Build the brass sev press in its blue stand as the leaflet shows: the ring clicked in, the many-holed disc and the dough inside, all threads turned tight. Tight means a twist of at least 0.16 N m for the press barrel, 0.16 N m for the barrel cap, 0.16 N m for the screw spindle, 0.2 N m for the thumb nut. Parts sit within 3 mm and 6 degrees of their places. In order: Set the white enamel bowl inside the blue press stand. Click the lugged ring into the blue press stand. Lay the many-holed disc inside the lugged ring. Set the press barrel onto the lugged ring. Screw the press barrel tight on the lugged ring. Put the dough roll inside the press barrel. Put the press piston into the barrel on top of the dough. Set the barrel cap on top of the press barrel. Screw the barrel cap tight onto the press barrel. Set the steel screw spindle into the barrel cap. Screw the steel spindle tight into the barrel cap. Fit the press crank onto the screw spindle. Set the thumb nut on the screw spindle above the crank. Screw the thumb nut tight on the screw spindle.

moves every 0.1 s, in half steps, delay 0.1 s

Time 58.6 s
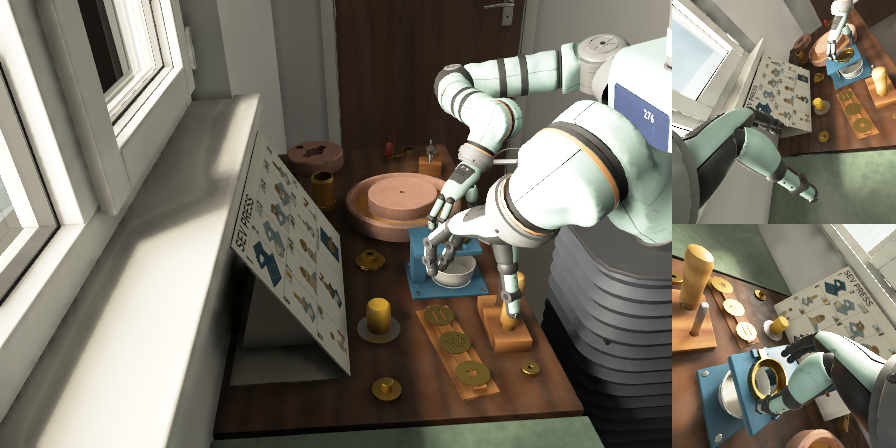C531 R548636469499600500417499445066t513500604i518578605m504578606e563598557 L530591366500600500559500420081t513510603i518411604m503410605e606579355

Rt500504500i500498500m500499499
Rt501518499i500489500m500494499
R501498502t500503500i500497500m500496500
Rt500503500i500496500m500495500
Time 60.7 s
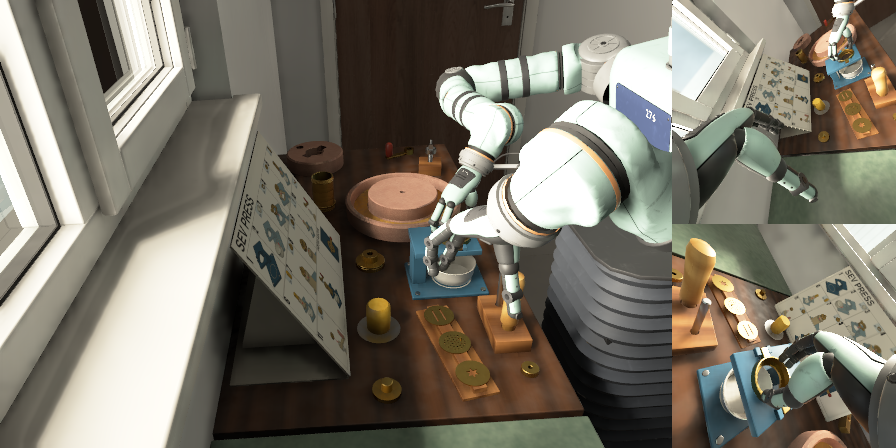C531 R548638469498600499417498445044t513511604i518568605m503567604e564600557 L531591366500600500559500420081t513510603i518411604m503410605e606579356

R503492503t500496501i500503501m500505503
R503490503t500490500i500508500m500512501
R503490503t500490500i500510500m500517500
Rm500510499
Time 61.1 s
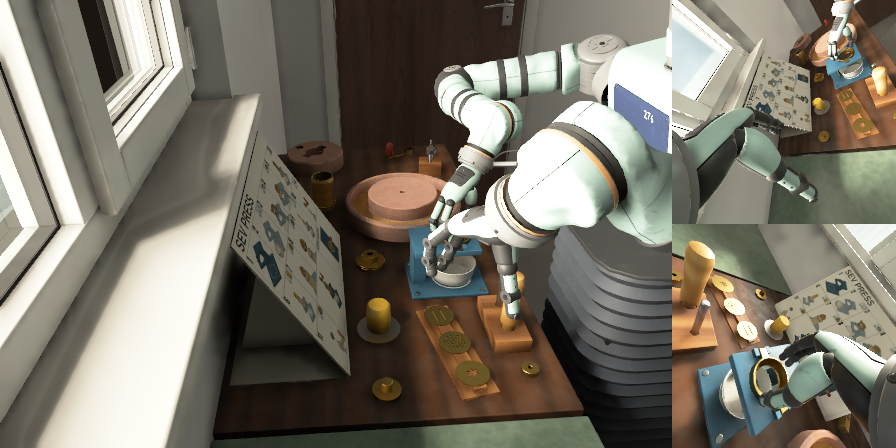C531 R548637469499600500417499445056t512505605i518573606m503575607e563598557 L530591366500600500559500420081t513510603i518411604m503410605e606579355

Rm500502499
hold
R503498500m500498499
R503502500
R501504502m500499500
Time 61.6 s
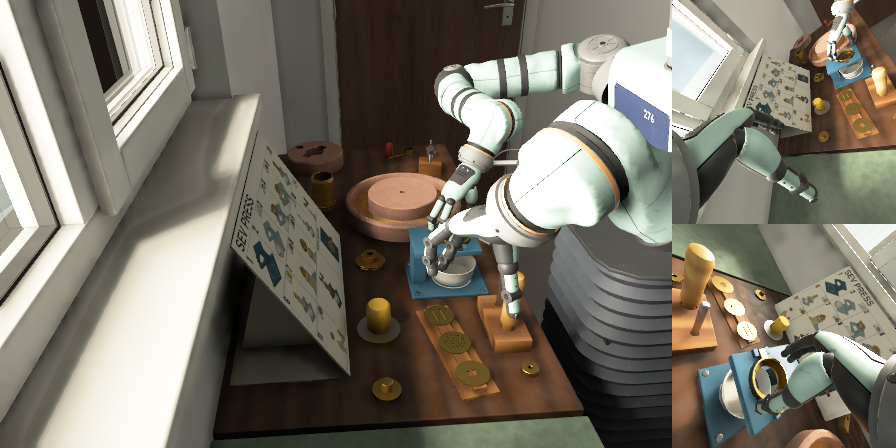C531 R548637469499600500417499445067t512500605i518578605m503579606e563598557 L530591366500600500559500420081t513510603i518411604m503410605e606579355

R503508503
R503510503
R501508502
R501504502
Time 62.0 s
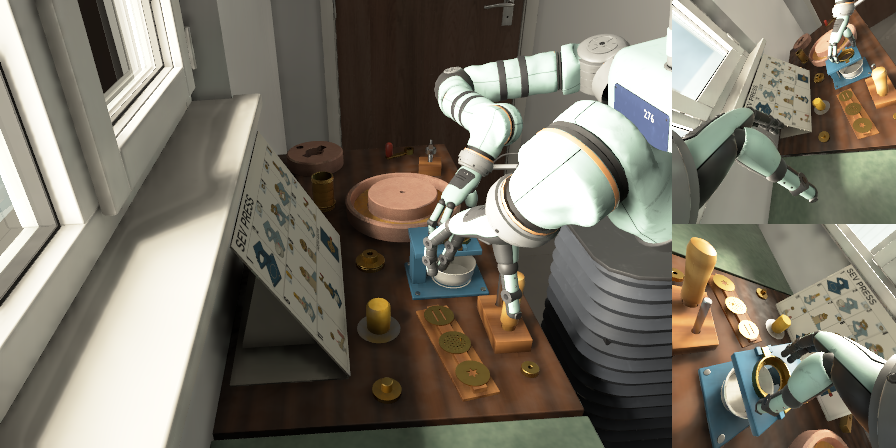C531 R548639469499600500417499445066t512500605i518578605m503579605e564600557 L530591366500600500559500420081t513510603i518411604m503410605e606579355

hold
R503498503
Rt500501500i500498500m500497500
Rt500507500i500496500m500495500
Rt500508500i500496500
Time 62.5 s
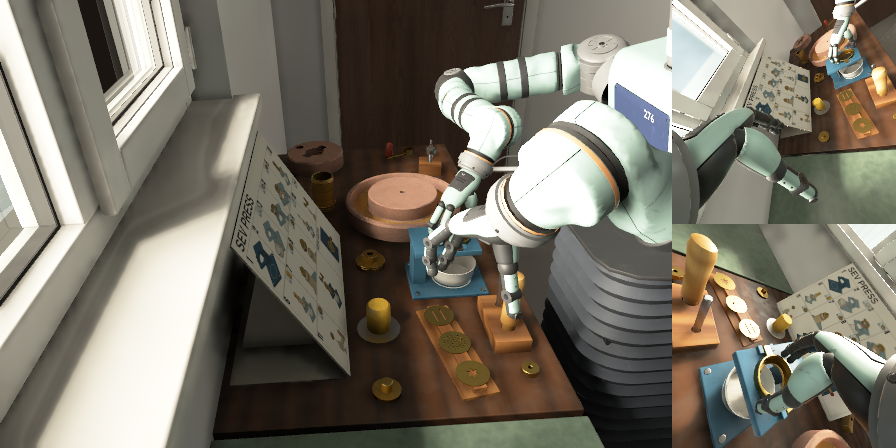C531 R548640469499600500417499445065t512500605i518577605m503577605e564600557 L530591366500600500559500420081t513510603i518411604m503410605e606579355

R501498502t500503500i500496500m500495500
Rt500497500i500496500m500496500
Rt501514499i500491500m500495499
Rt502531495i499481498m500490498
Rt503544488i499473495m500486497
Rt503540490i499474496
Rt502536491m501485498
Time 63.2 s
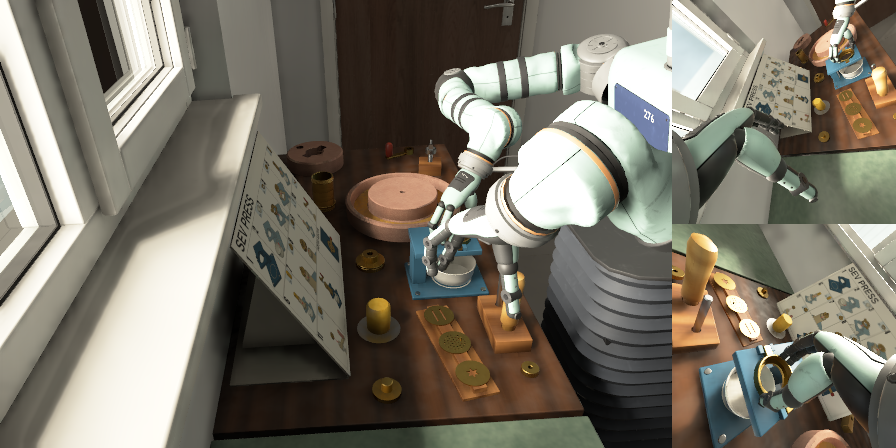C531 R548640469500600500417500445053t513507605i518572605m503572605e564600557 L530591366500600500559500420081t513510603i518411604m503410605e606579355

R501498502t502530494i499479497m501487498
Rt501524496i499484498m501491499
Rt500517498i500489499m501494499
R503496503t500513499i500492500m501495500
R503494503t500510500i500494500m501496500
Rt500509500
R501492502t500513499i499491499m500494499
Rt500521498i499486499m500492499
Rt501528496i499482498m500489498
Rt501527496i499483498m500490498
Rt500525496i499484498
Rt500524497i499485499m501492499
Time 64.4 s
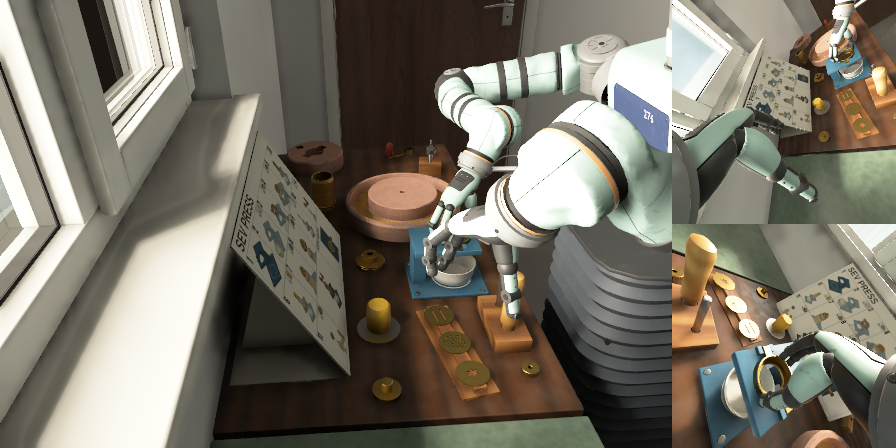C531 R548640468499600500417499445054t513505605i518572605m503572605e564600557 L530591366500600500559500420081t513510603i518411604m503410605e606579355

Rt500522497i499486499
Rt500516498i499490499m501494499
R503496503t500506500i500497500m500498500
Rt500499500i500501500m499500500
Rt500499500i500501500m499501500
Rt500499500i500502500m500502500
Rt500498500i500502500m500502500
Rt500495500i500505500m500505500
Rt500496500
Rt500498500m501503500
hold
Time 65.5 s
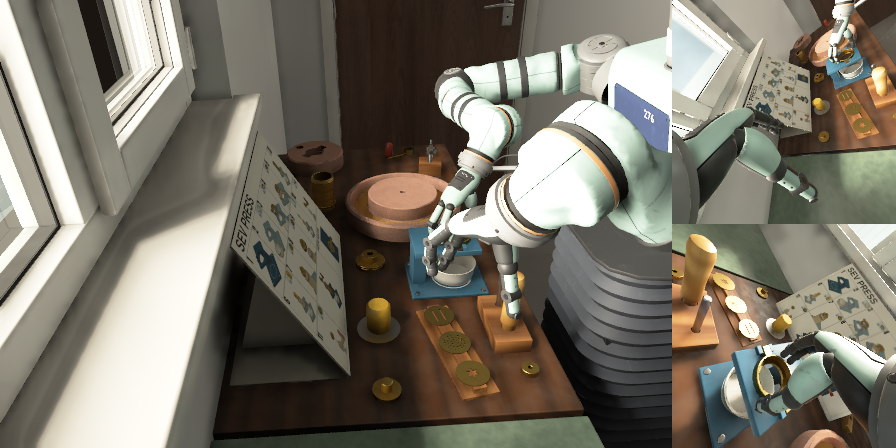C531 R548640469499600500417499445065t513500605i518578606m503577606e564600557 L530591366500600500559500420081t513510603i518411604m503410605e606579355

hold
R503480503 L506512516500510500500t500495501i500505501m500506500
R502462509500498500500 L508530533500522500500t500489501i500511501m500511500
R498454534500494500500 L511548552500536500500t500492501i500512501m500512500
R494454563500492500500 L515562566500548500500t500495500i500504500m500505500
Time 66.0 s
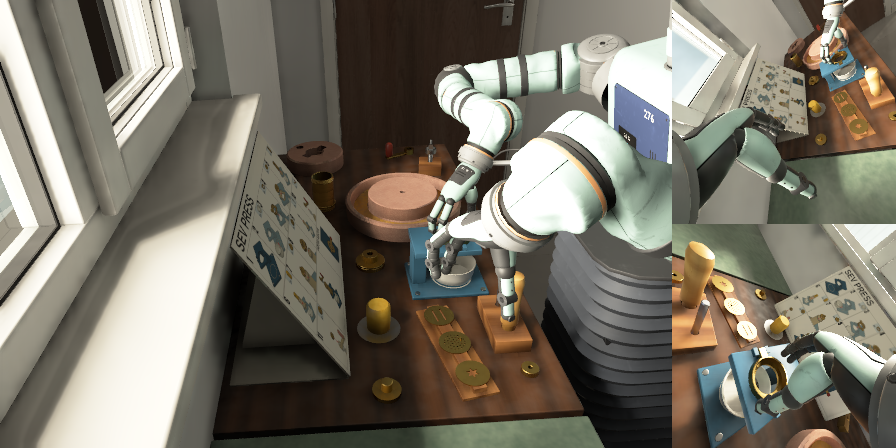C531 R548636469499600500417499444066t513500605i518579606m504578606e563597557 L531595369500600500553500415077t513505604i518417605m503416605e606581355

R491458584500488500500 L515570575500554500500t500496500i500503500m500504500
R489462594502486499500 L514572578500556500500t500495500i500502500m500501500
R486464597502488499500 L516574576500556500500t500483500i500511500m500506499
R486466597500488500500e551490586 L517576575500556500500t500498500i500501500m500501500
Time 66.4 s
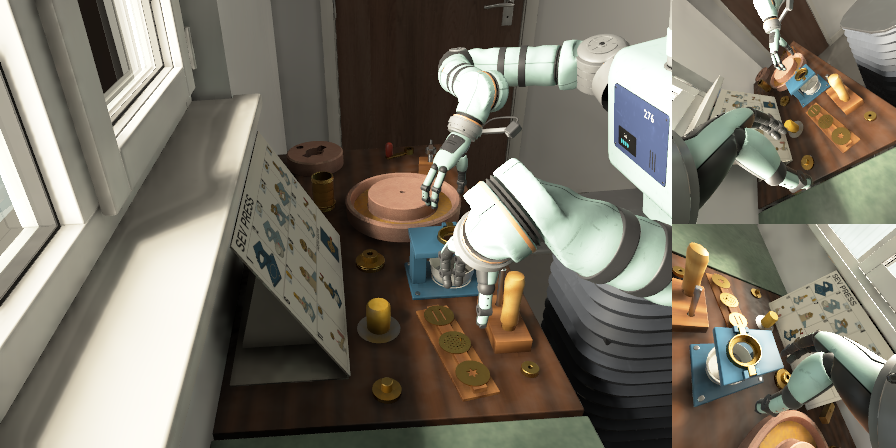C531 R546627486499600500422499437066t513500605i518579606m504578606e569592575 L534610384500600500516500401063t513498605i518424606m503423605e603590357

R489466597500488500500 L516576576500556500500t500502500
R489466597502486499500 L516576576502554499500
R488464598502486499500 L516574576502554499500
R486464597502488499500 L515574575500554500500
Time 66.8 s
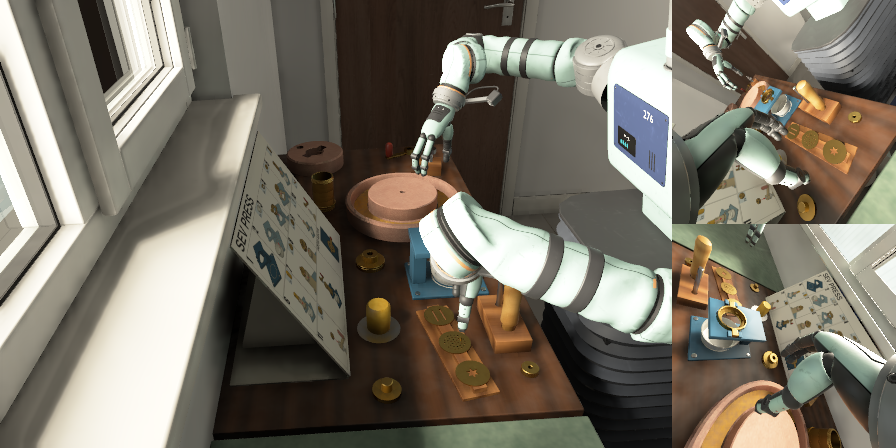C531 R543620507499600500429499430066t513500605i518579606m504578606e582588593 L537628401500600500474500403058t513495605i518425606m503424605e596601362

R488464596500488500500 L515570572500554500500
R488464596500488500500 L514564565500548500500
R488466596502488499500 L511548549500536500500
R488466596502488499500 L509530532500524500500
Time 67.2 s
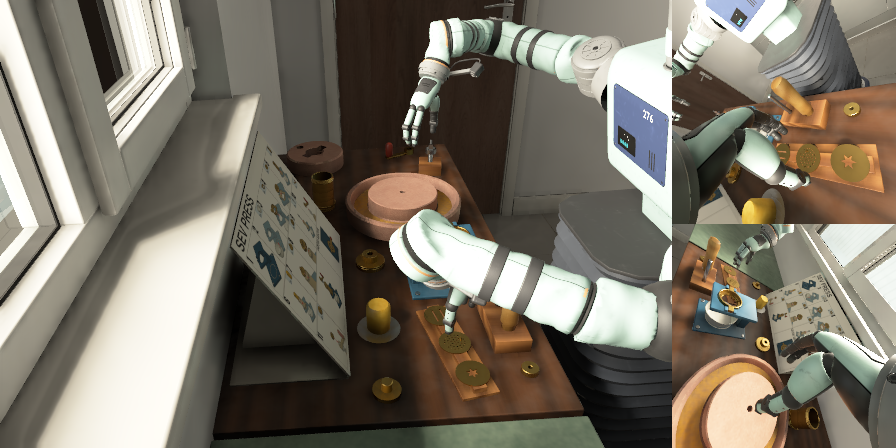C531 R540613528499600500436499424066t513500605i518579606m504578606e597582605 L540644416500600500438500421060t513496605i518425606m503424605e589611372

R490466589500488500500 L506514516500512500500
R492470579500488500500
R493478559502492499500
R496484538502496499500
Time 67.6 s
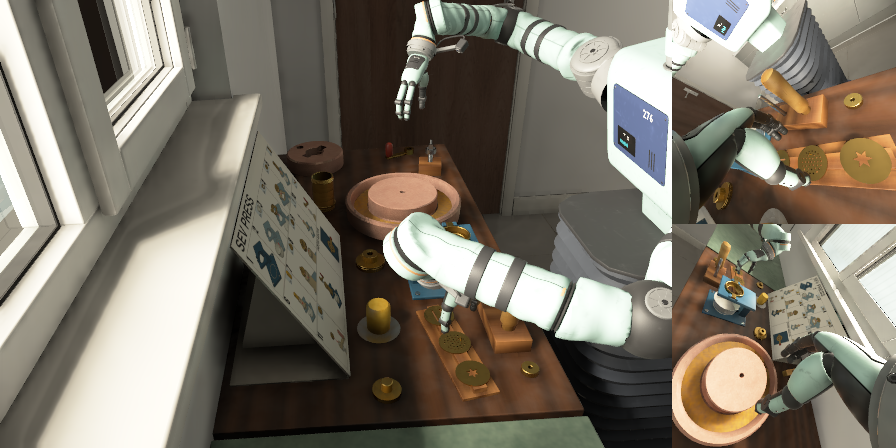C531 R538606547499600499443499418066t513500605i518579606m504578606e607578610 L541648421500600500430500429060t513496605i518425606m503424605e587613375

R497490518
hold
hold
hold
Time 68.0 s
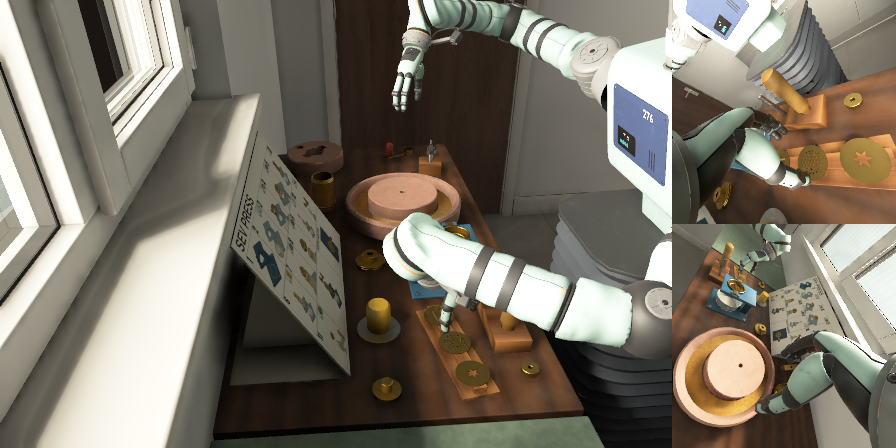C531 R537604552500600500445500417066t513500605i518579606m504578606e609577611 L541648421500600500430500429060t513496605i518425606m503424605e587613375

R503498500500498500500
hold
L504494499
hold
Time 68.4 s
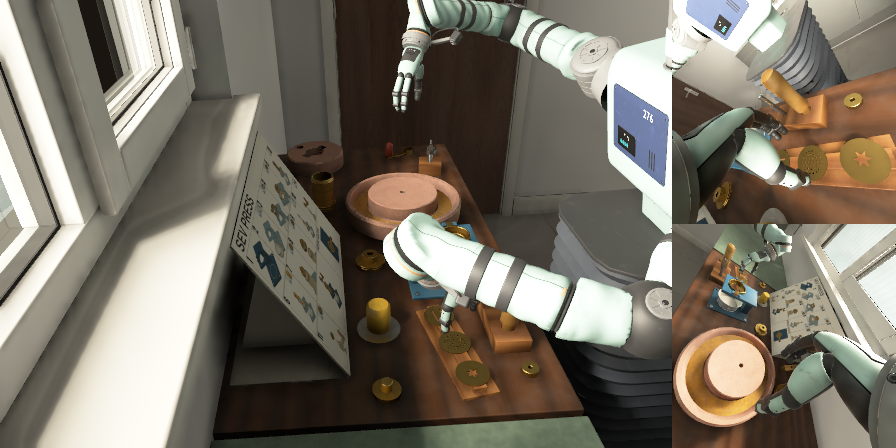C531 R537604553500600500445500416066t513500605i518579606m504578606e608577611 L541648421500600500430500429060t513496605i518425606m503424605e587613375

hold
hold
L503498495500484500500
L504498489498466501500e524520487
L505496485500452503500
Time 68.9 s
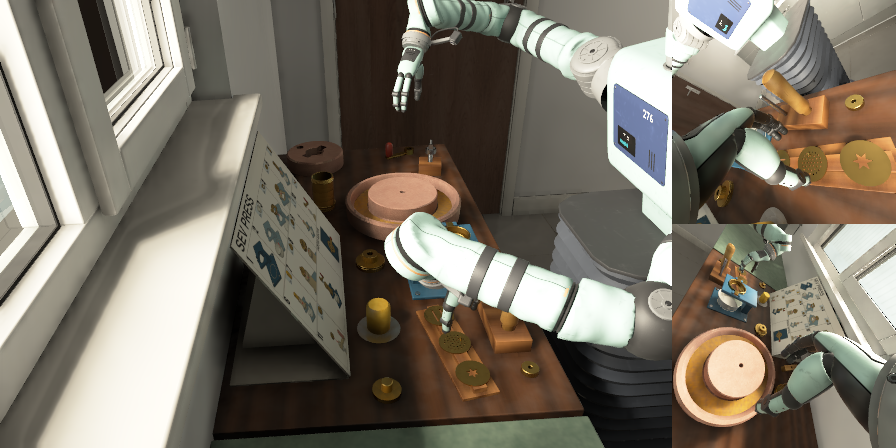C531 R537604553500600500445500416066t513500605i518579606m504578606e608577610 L541648420501600500434500425060t513496605i518425606m503424605e588614374

L507498483501442502500
L506498482500436500500
L506498482500434500500
L504498483501436502500
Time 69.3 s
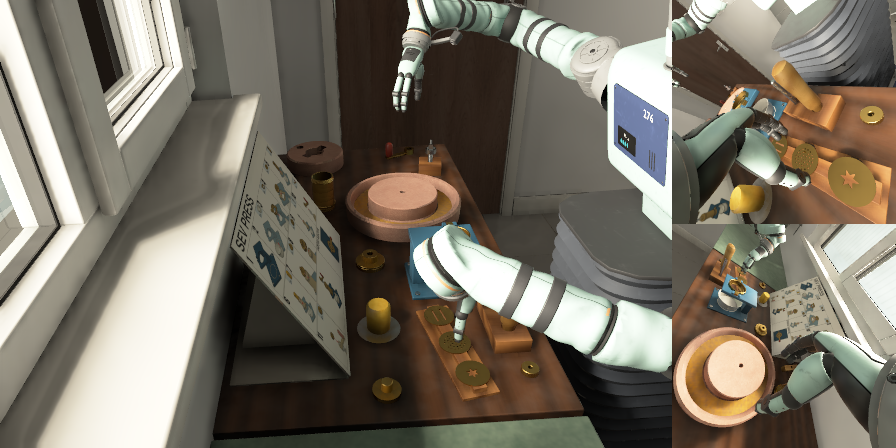C531 R537604552500600500445500416066t513500605i518579606m504578606e608577611 L542648417500600499470499405060t513496605i518425606m503424605e597618368

R503496500 L504498483501436502500e550518478
L506498482501436502500e551518479
L506498482501436502500e550512481
L507498483500436500500e547506483
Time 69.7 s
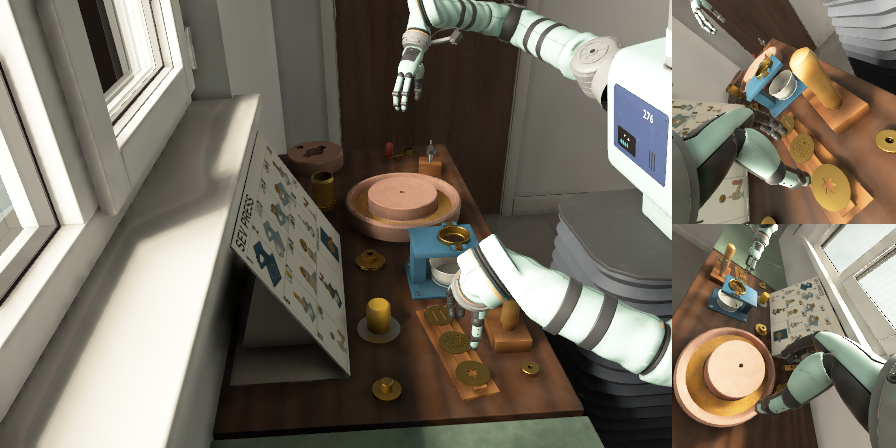C531 R537604552500600500445500416066t513500605i518579606m504578606e608577610 L542648413499600499519500402060t513496605i518425606m503424605e609621362

L507498483500436500500
L506498482501438502500
L506498482501438502500
L505498485500436500500e526498490
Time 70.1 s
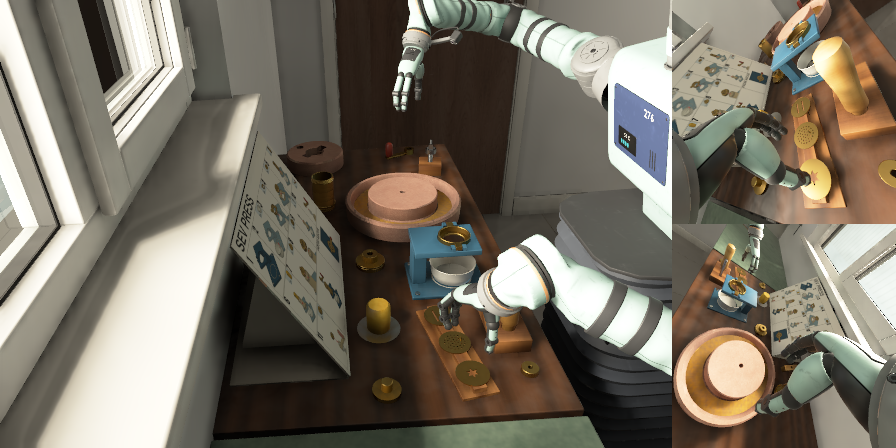C531 R537604552500600500445500416066t513500605i518579606m504578606e608577610 L543648409499600500563500422060t513496605i518425606m503424605e619621358

L505498485500436500500e519502494
L504498483500436500500e514500495
L504498483500438500500e507500499
L505496488501450502500
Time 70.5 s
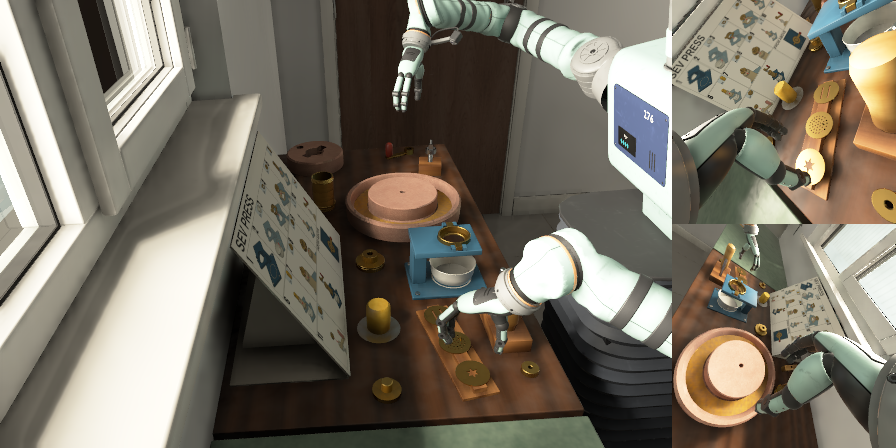C531 R537604552500600500445500416066t513500605i518579606m504578606e608577610 L544648406500600500592500461060t513496605i518425606m503424605e625621356

L506498492501464502500
L503498495500482500500
hold
hold
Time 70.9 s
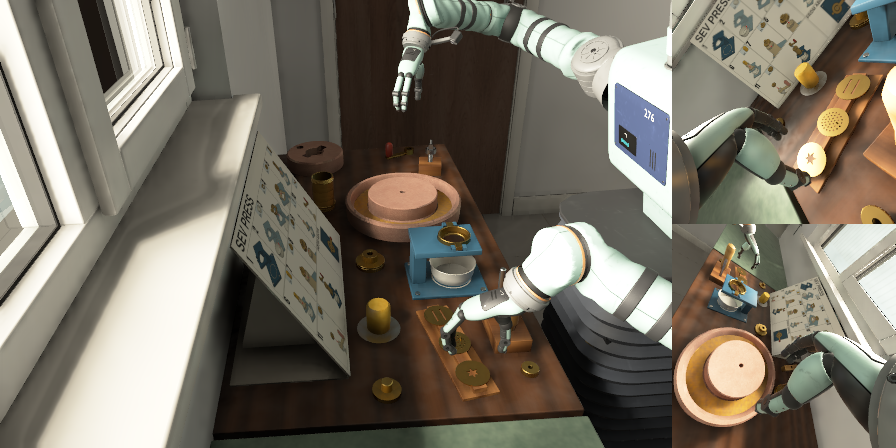C531 R537604552500600500445500416066t513500605i518579606m504578606e608577610 L544648403499600500599501488060t513496605i518425606m503424605e625621356

L503496500500500500500
hold
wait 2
L501512502
L501526502
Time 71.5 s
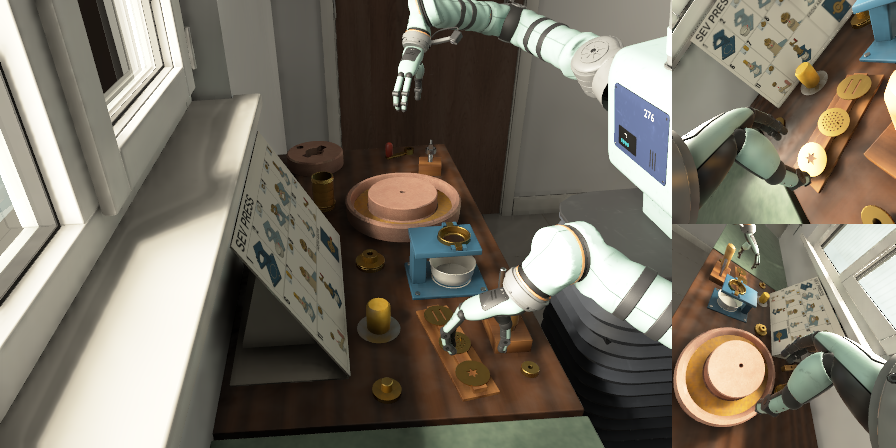C531 R537604552500600500445500416066t513500605i518579606m504578606e608577610 L544648403499600500599501488060t513496605i518425606m503424605e625621356

L501536502
L500542500499498498500
L501536502
L503528500500500500500
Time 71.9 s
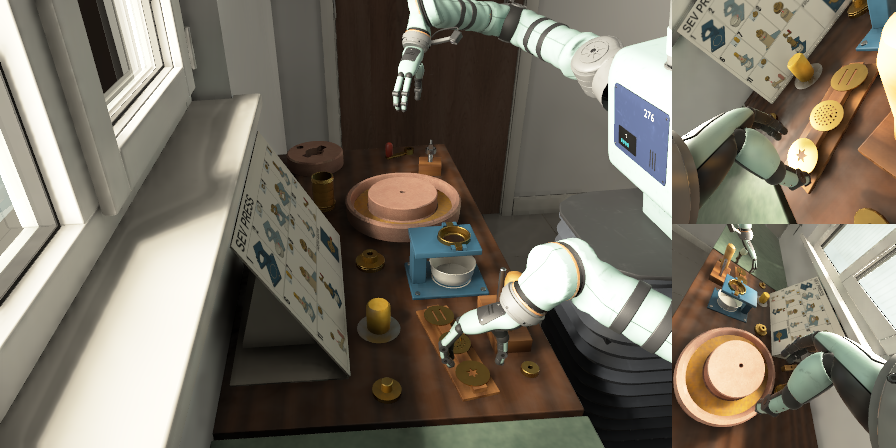C531 R537604552500600500445500416066t513500605i518579606m504578606e608577610 L544656404500600500599500489060t513496605i518425606m503424605e626625358

L502522499
L502514499
L503506500
hold
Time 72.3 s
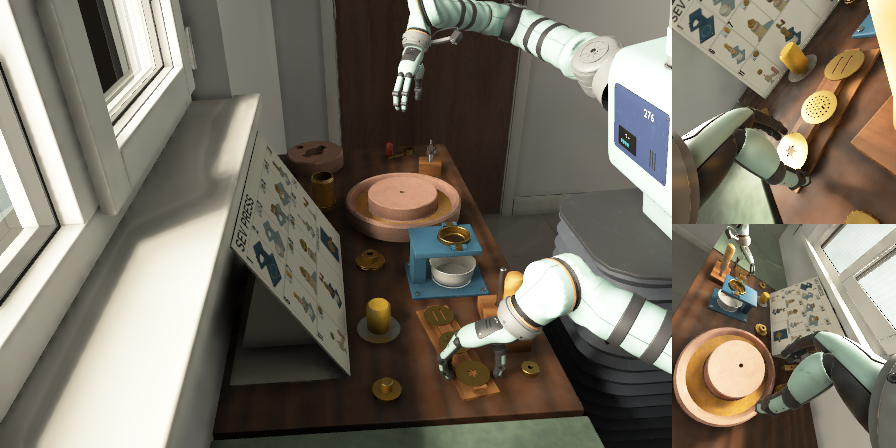C531 R537604552500600500445500416066t513500605i518579606m504578606e608577610 L544662404500600500599500489060t513496605i518425606m503424605e628628359

hold
Lt500499500i500502500m500503500
Lt500496500i500504500m500505500
Lm500505500
Lt500496500i500504500m500505500
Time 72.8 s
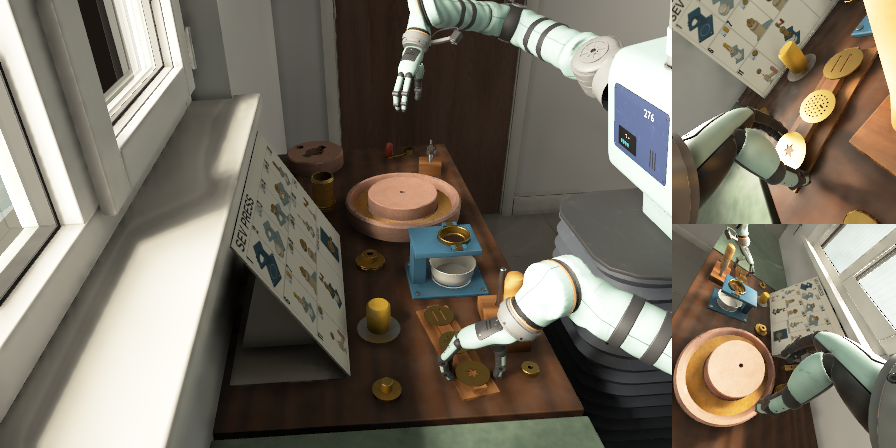C531 R537604552500600500445500416066t513500605i518579606m504578606e608577610 L544662404500600500599500489057t513495605i518426606m504427605e628628359

Lt500497500i500504500m500504500
Lt500497500
Li500501500m500501500
Lt500494500i500503500m500501500
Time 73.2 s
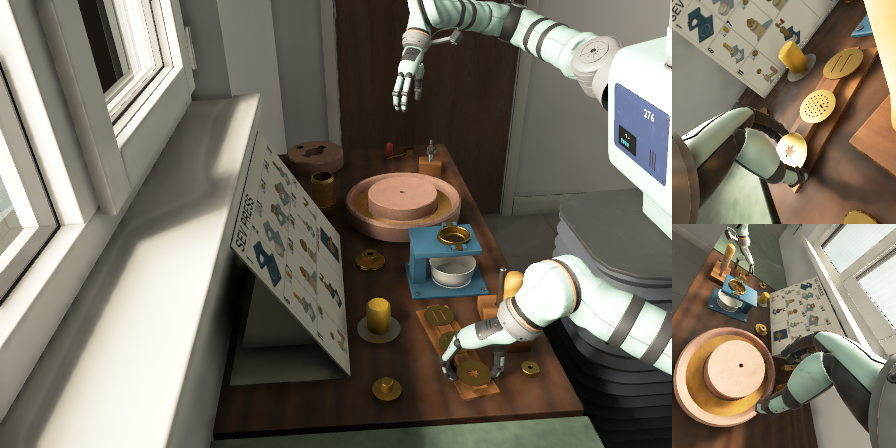C531 R537604552500600500445500416066t513500605i518579606m504578606e608577610 L544662404500600500599500489049t513492605i518431606m504431605e628628359

hold
Lt500493499i500504499m500503499
Lm500504499
Lt500494499i500504499
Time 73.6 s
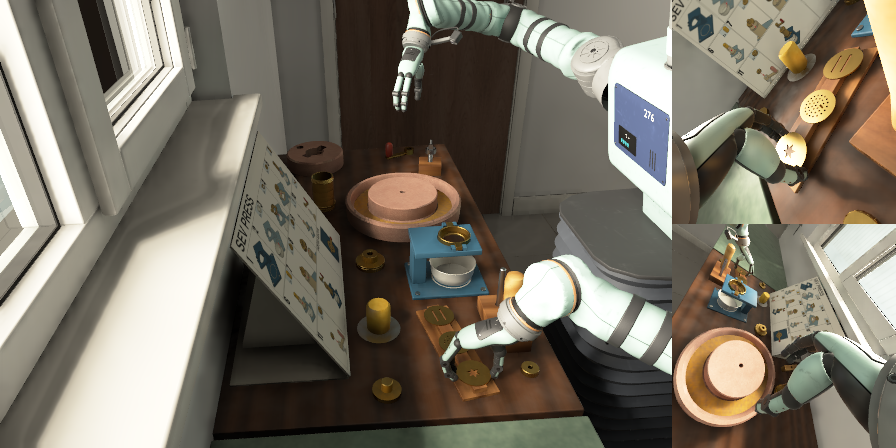C531 R537604552500600500445500416066t513500605i518579606m504578606e608577610 L544662404500600500599500489047t513490605i518431605m504431605e628628359

Lt500496500i500504500m500503500
Lt500498500i500503500
hold
Lt500499500i500501500
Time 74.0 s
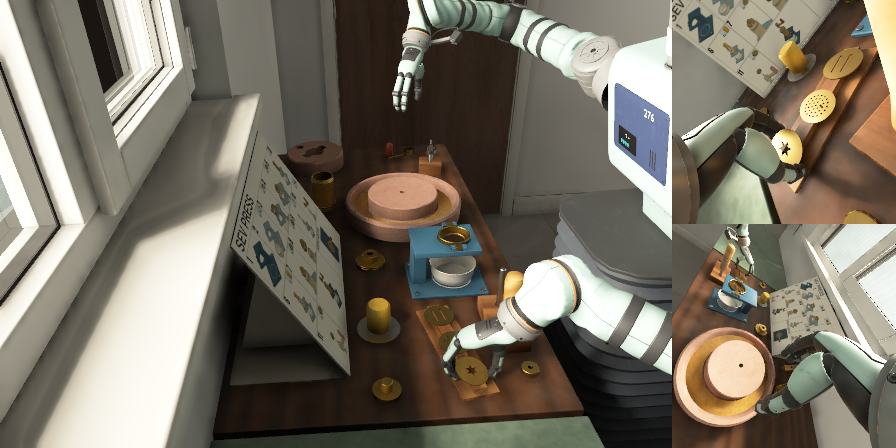C531 R537604552500600500445500416066t513500605i518579606m504578606e608577610 L544662404500600500599500489040t513487604i518434605m504436605e628628359

hold
Lt500499500
hold
Lt500499500
hold
Li500500501
Lt500499500i500500501
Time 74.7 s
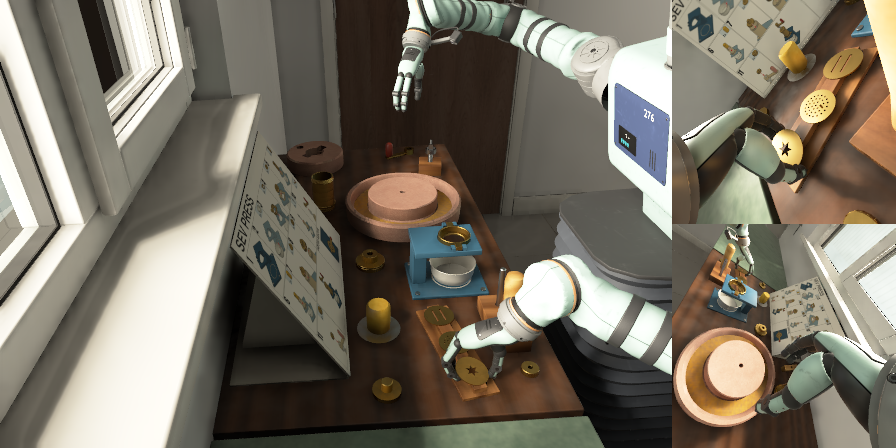C531 R537604552500600500445500416066t513500605i518579606m504578606e608577610 L544662404500600500599500489041t513488604i518434605m504436605e628628359

Lt500501500i500500499m500499500
Li500499499m500498500
Lt500502500i500498499m500497500
Lt500503500i500497500m500497500
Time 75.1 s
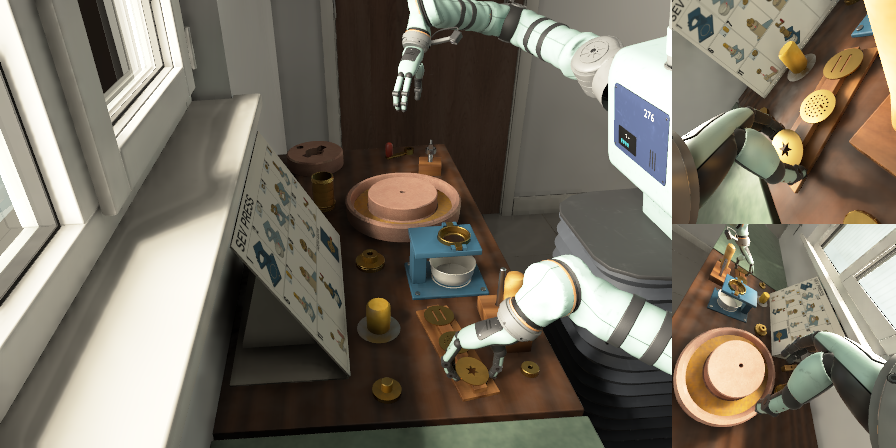C531 R537604552500600500445500416066t513500605i518579606m504578606e608577610 L544662404500600500599500489043t512489604i518433605m504435605e628628359

Lt500502500
hold
hold
hold
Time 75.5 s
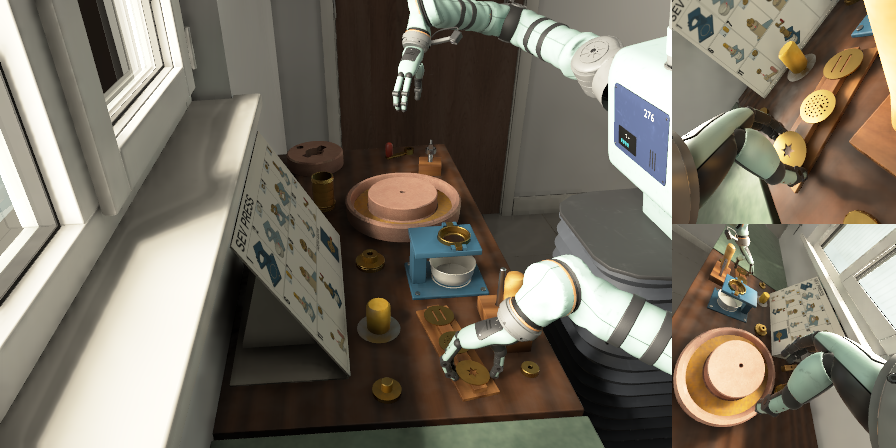C531 R537604552500600500445500416066t513500605i518579606m504578606e608577610 L544662404500600500599500489047t512491604i518430605m504433605e628628359

Lt500502500i500498500m500498500
hold
Li500499500
hold
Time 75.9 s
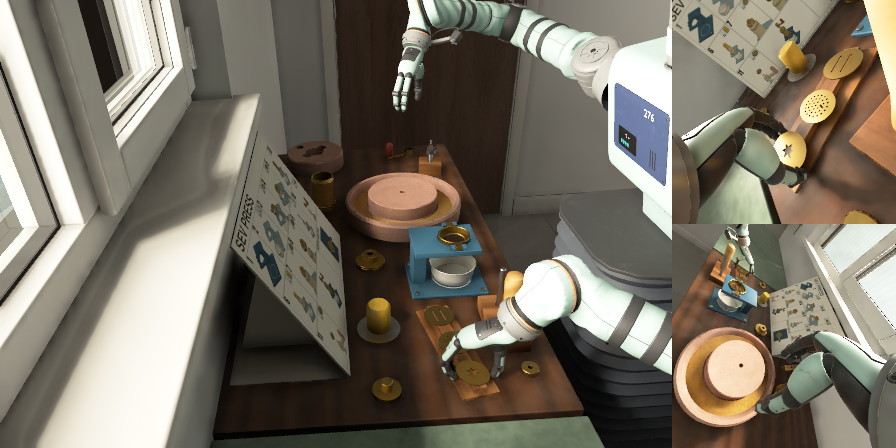C531 R537604552500600500445500416066t513500605i518579606m504578606e608577610 L544662404500600500599500489050t512492605i518429605m504431605e628628359

hold
hold
Lt500502500i500499500m500497500
hold
hold
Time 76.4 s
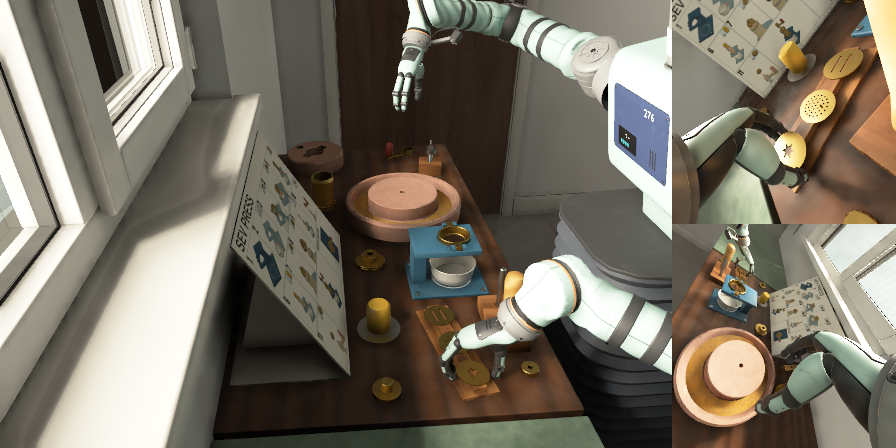C531 R537604552500600500445500416066t513500605i518579606m504578606e608577610 L544662404500600500599500489052t512493605i518429605m503429605e628628359

Li500499501
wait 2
Lt500502500i500498500m500497501
hold
Lt500503500i500497500m500497500
Li500497500m500498500
Lm500498500
hold
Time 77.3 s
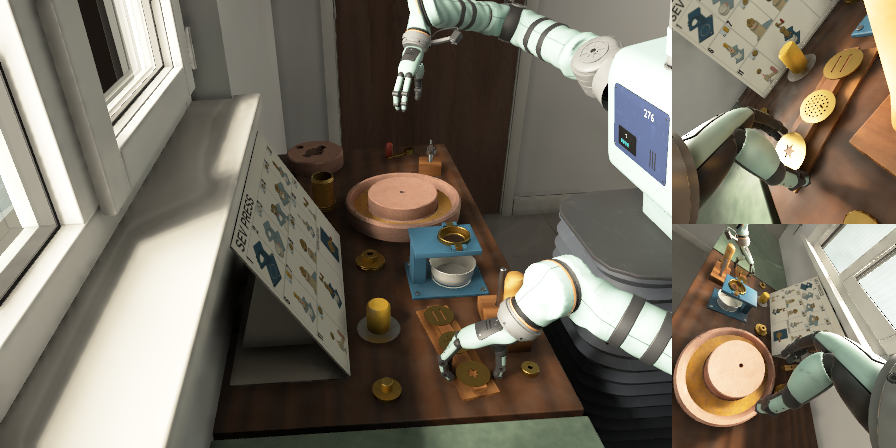C531 R537604552500600500445500416066t513500605i518579606m504578606e608577610 L544662404500600500599500489061t512497605i518424606m503424605e628628359

hold
L502478499
L501460502t501500500i500501500m500501500
L501450504500504500500t501496500i500502500
L499450508500512500500t500499500i500501500e482480492
